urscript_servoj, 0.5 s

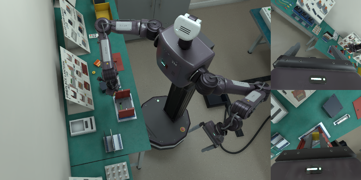R joints 92 43 -112 109 -73 -6 29, 418 -192 178, -2 -6 -100, -81 -59 5, 23. L joints 101 142 -64 139 -71 34 -68, 290 416 470, 66 -25 -70, 2 -93 36, 110. Torso joints 910. Base. Camera 780 498 1748, -28 -35 -89, -80 60 2
servoj([1.6027, 0.7554, -1.9520, 1.9023, -1.2813, -0.1056, 0.5042]) # right
rq_move(202) # right
servoj([1.7597, 2.4753, -1.1125, 2.4238, -1.2477, 0.5942, -1.1894]) # left
rq_move(0) # left
set_torso([0.910])
set_base([0.000, 0.000, 0.0000])

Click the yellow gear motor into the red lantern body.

servoj([1.6855, 0.6227, -2.0599, 1.9579, -1.2755, -0.0542, 1.3065]) # right
rq_move(255) # right
servoj([1.7522, 2.4828, -1.1199, 2.4265, -1.2347, 0.5915, -1.1924]) # left
set_torso([0.912])
set_base([0.000, 0.000, -0.0001])
